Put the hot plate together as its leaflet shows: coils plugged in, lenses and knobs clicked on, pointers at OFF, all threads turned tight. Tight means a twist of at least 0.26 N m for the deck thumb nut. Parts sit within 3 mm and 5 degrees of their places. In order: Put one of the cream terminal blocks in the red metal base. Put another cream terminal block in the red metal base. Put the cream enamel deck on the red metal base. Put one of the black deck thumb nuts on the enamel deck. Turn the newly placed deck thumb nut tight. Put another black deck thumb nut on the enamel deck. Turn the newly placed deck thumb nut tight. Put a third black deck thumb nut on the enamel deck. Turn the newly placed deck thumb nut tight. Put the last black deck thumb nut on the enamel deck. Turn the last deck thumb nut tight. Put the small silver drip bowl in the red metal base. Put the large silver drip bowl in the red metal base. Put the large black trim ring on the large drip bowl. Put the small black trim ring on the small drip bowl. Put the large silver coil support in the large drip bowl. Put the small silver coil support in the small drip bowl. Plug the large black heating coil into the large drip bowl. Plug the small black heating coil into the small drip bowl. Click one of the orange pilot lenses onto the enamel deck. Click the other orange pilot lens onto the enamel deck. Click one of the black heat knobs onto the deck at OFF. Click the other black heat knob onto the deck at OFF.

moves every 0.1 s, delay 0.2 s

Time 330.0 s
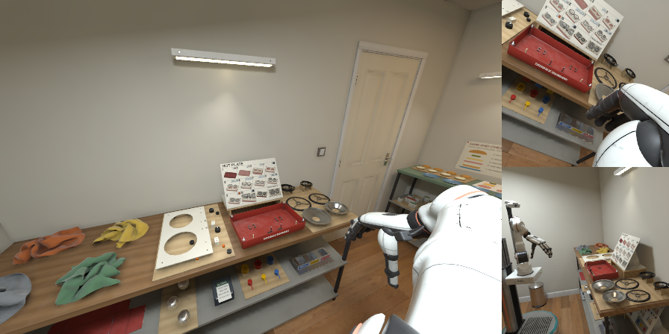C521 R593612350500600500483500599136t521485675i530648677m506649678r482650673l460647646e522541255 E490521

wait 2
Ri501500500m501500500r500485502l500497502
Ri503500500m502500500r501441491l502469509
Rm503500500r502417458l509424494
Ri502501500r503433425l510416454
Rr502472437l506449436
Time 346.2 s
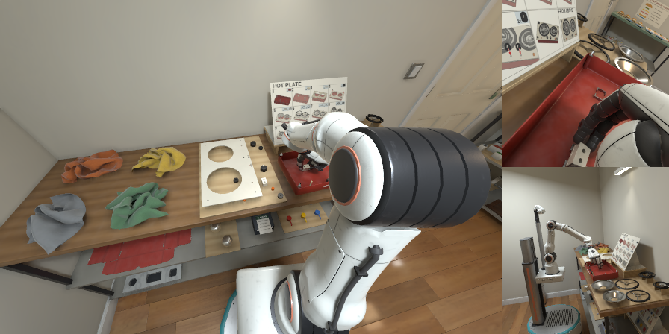C545 R567644397499599512595498530029t522540676i535591678m509591678r486561579l469559572e536534284 E495545

R500503500
R500503499500500500500
hold
hold
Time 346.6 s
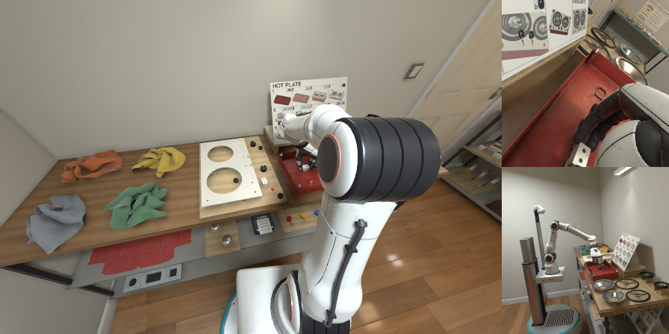C545 R567645397501600501595498530029t522540676i534591678m509591678r486561579l469559572e536535289 E495545

Rt501524494i498489497m500489496
Rt500508498i499496499m500496499
Rt500499500i500501500m500501500
R500502499t500499500i500501500
Rt500499500i500502500m500502500
Rt500498500i500502500m500502500
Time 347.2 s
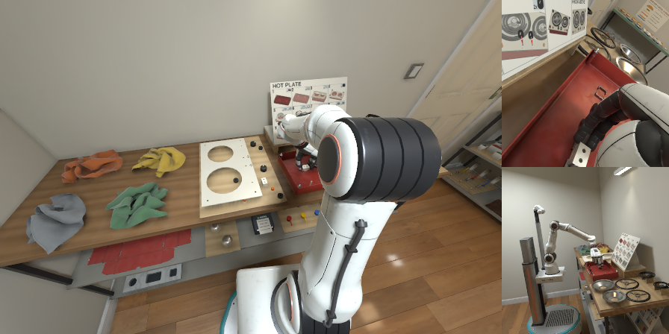C545 R567645398501600502595498530033t522538677i535592678m509592678r486561579l469559572e536535289 E495545

Rt500495500i500506500m500506500r500499502l500499502
Ri499506500
Ri499504500r500497508l501497507
Rt500501500i499500500r500498506l501499504
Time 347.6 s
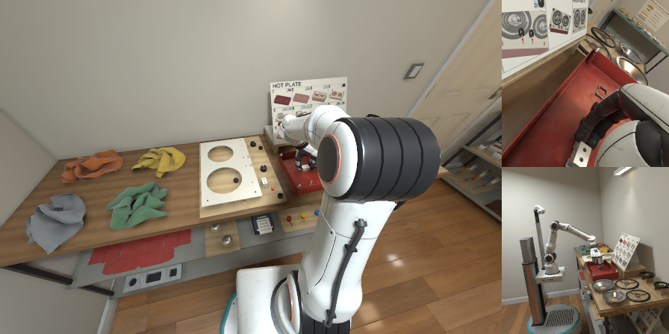C545 R567646397501600502595498530041t522534677i534597678m509597678r486560580l468559573e536535289 E495545

R500497499i500499500l501498507
R500487499m500499500r500500503l501499506
R499474499501498500500t500498500i500503500m500502500
R492462495500491500500t500497500m500503500r500500503
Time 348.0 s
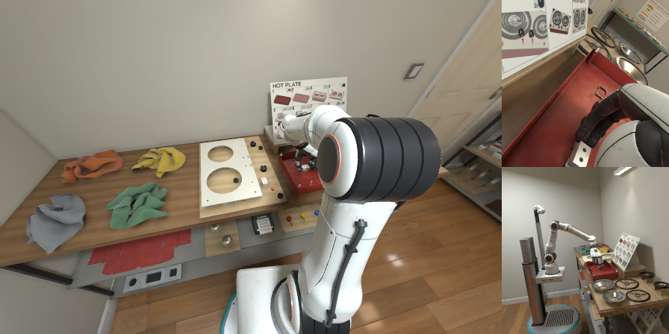C545 R567644397501600502595498530043t522534677i534598678m509599678r486558588l469556582e536535288 E495545

R483456490499483501500r500500503l501500501
R474461486499476500500r500500503
R468473483500471500500r500500503
R463484481500468501500r500499502
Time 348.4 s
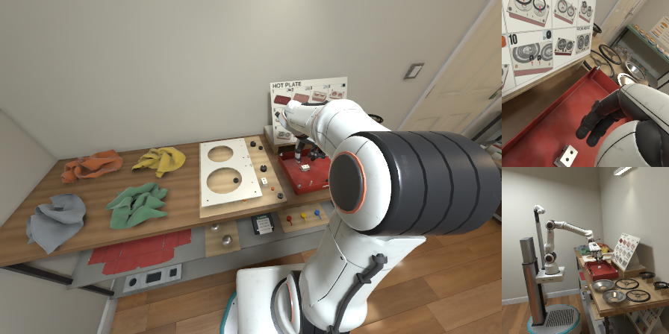C545 R560627394501600502586498552049t522532677i533601678m509602678r486558592l470555584e536531273 E495545

R461493480499468501500
R461498480499469501500
R460500480499468501500
R461502480499468501500
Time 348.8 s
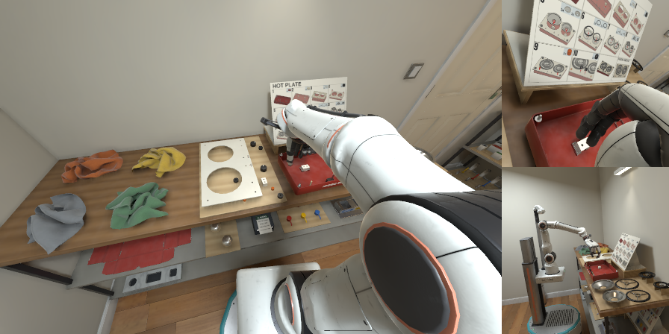C545 R543623386501600501552498586049t522531677i533601678m509602678r486557594l470555584e536531254 E495545

R461506480499469502500
R465513482500471502500
R468520484500472502500
R474524487499476502500
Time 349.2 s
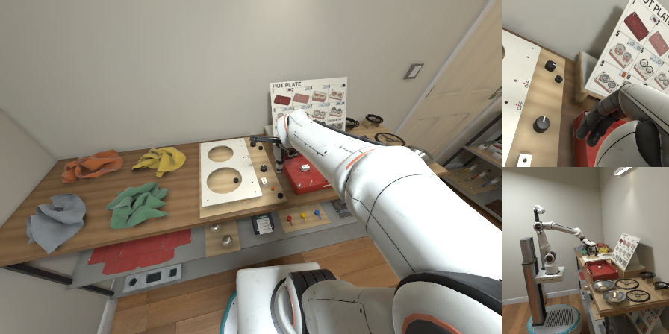C545 R527625377502600501507499600049t522531677i533601678m509602678r486557594l470555584e538533244 E495545

R480524490499480502500
R488517494499488502500
hold
R500501500500500502500
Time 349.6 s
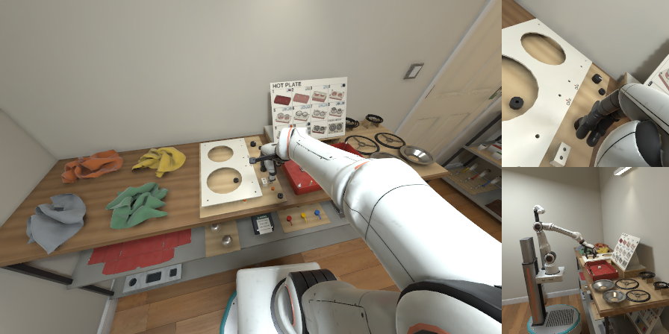C545 R518634373503600501478500597049t522531677i533601678m509602678r486557594l470555584e537533245 E495545

hold
R500501500
R498505502500500501500
R495511506
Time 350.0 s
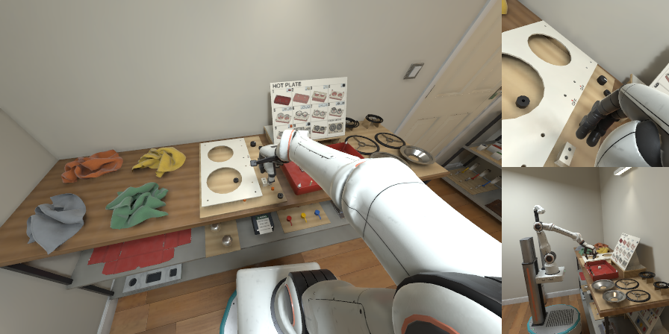C545 R518635373501600501477500597049t522531677i533601678m509602678r486557594l470555584e537533246 E495545

R494516507500500501500
R495519506500500501500
R497519502
R499517500t500501500i500498500m500498500
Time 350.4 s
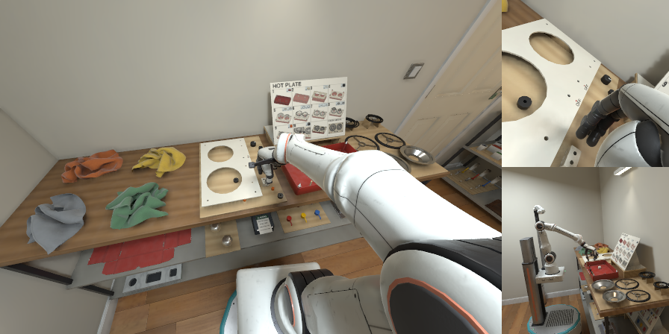C545 R515641376500600500477500597049t522531677i533601678m509602678r486557594l470555584e537532252 E495545

R500510499t500505500i500494500m500494500
R501504500
Rt500505500i500494500m500494500
Rt500504500i500494500m500494500
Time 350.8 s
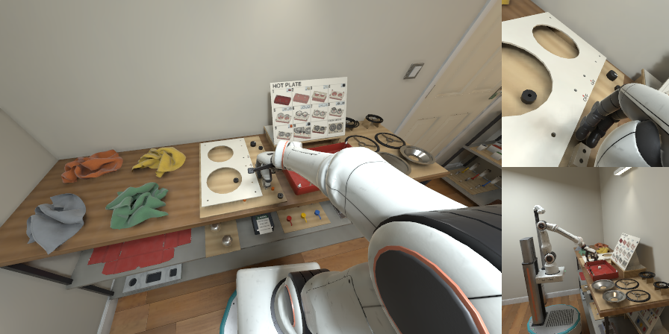C545 R515646376500600500477500597040t522535677i533596678m509597678r486557594l470555584e537531255 E495545

Rt499504500i500494500m500494500
Rt499499500i500494500m500499500
Rt500508498i500496499m500496498r500500499
Rt502521495i499492497m499491496r500500496l500501497
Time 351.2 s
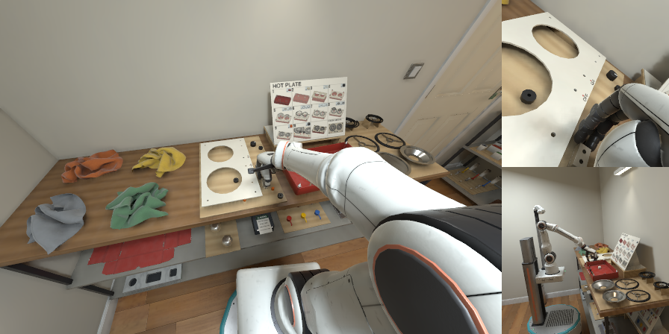C545 R515646376500600500477500597033t521537677i534591679m509592679r486557594l470555584e537531255 E495545

Rt503532490i498487495m499486494l501500496
R500499499t503531490i498486495m499486494r500500496l501501496
R501491500t503530491i497485496m500484494r500500496l501501496
R502480500t500526492i498492498m500480493r500500496
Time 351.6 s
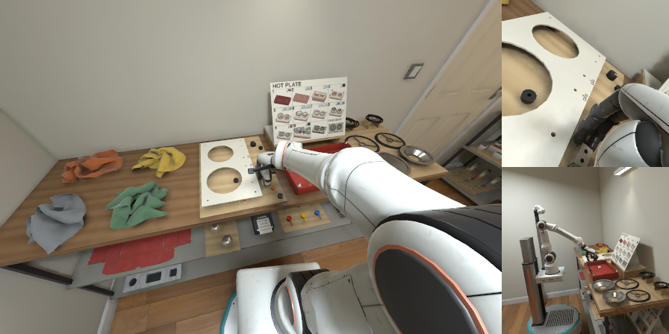C545 R515646376500600500477500597023t524544675i533584676m508593678r486557590l470556580e537531255 E495545

R512469504500506500500t499525492m500480492r500501496l500501497
R525464508500513500500t498518494i499496498m500483493r500501496l500501497
R535466511499518500500t498520494i499495498m500482493r500501496l500501497
R541469513499520500500t499524492i499493498m500481492r499501496l500501497
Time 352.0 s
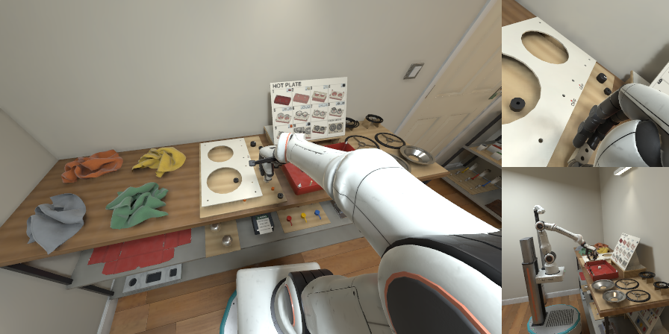C545 R520635378499600501486499599023t524544676i533584677m509593679r486557584l470558576e537532249 E495545

R545475515500521499500t499526491m499480491r499501497l500501497
R547483515500521499500r499502498l500501498
R549490516500522498500t498526491r500502499
R551495517499522498500r500502499
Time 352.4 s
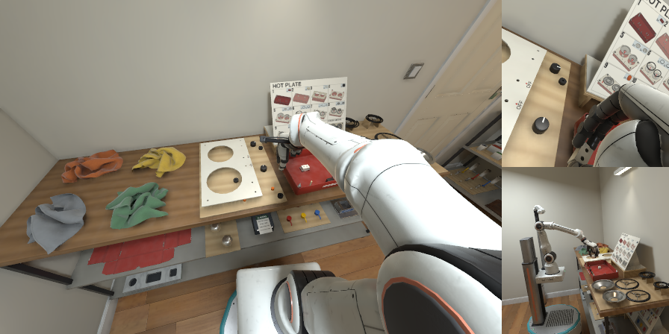C545 R538624384498600501517499598022t524544676i534583677m508593678r486559580l469559572e535532250 E495545

R551498516500521498500
R551500516500521498500
R550500516500521498500
R550500516500521498500
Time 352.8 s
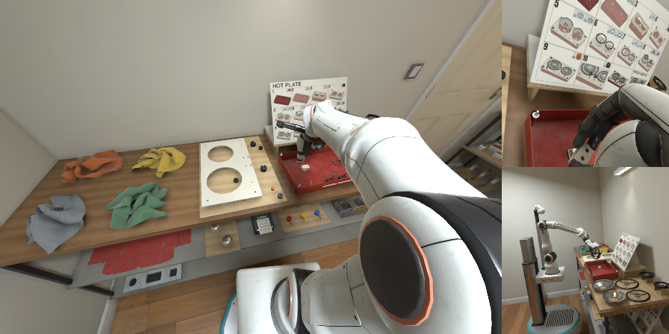C545 R561623391498600501548500588022t524544676i534583677m508593678r486560579l469559572e535531261 E495545

R551500516500521498500t497525492r500501500
R550502516500521498500
R550505516500522498500
R549510516500522498500
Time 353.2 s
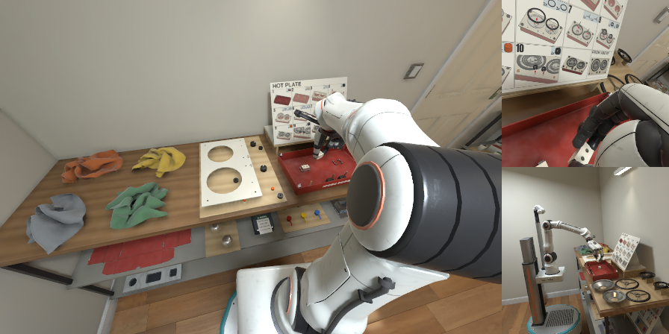C545 R580623397498600501570501571022t523544676i534583677m508593678r486561579l469559572e537531271 E495545

R548515515500522498500
R546520514500522498500
R538521512501519498500
R528519509501515498500t497526491m500479491
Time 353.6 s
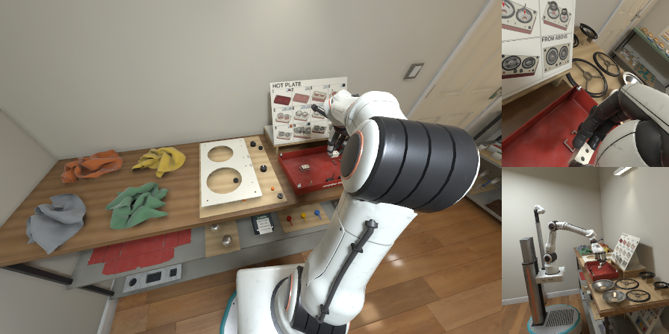C545 R601628404498600500590501545022t523544676i534583676m508593678r486561580l469559572e543535287 E495545

R516511505500509498500
R506505501500504498500
R501500499
hold
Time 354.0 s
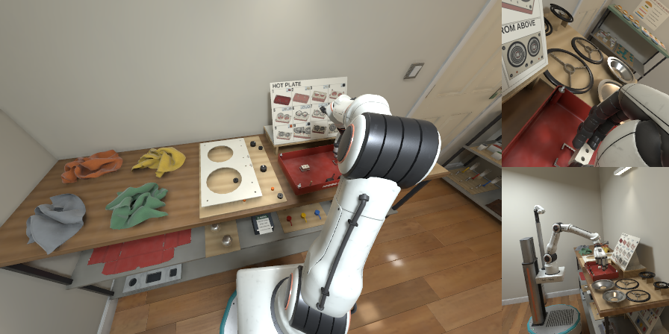C545 R611635408499600501596500526022t523544676i533583676m508593678r486561580l469559572e548540300 E495545

hold
Rt496525491i499496498
hold
R498499499
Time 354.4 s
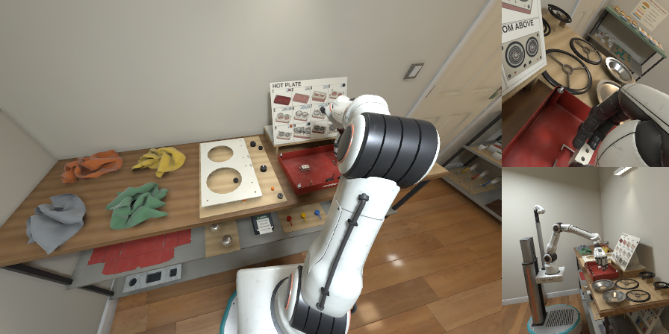C545 R611635408500600501596499526022t523544676i533582676m508593678r486561580l469559572e548540300 E495545

hold
hold
hold
R501504499504497503500
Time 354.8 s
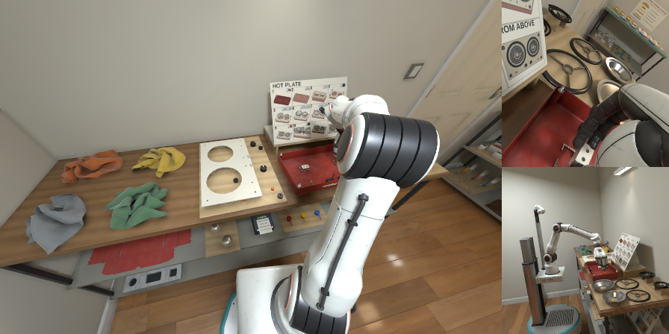C545 R611635408500600501596499526022t521544676i533582676m508593678r486561580l469559572e548540300 E495545

R503508499508493506500
R504509499510492507500
R504509500511492507500i499497499m501478490
R503508499511493507500
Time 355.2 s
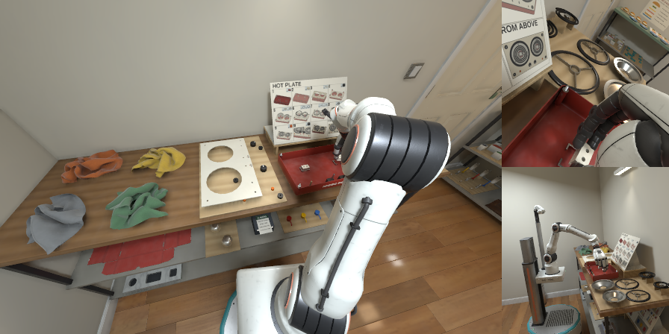C545 R611638409493599510594503535022t521544676i533582676m508593678r486561580l469559572e549538296 E495545

R503508499510493507500
R502506499506496504500
R502505499
R501503499
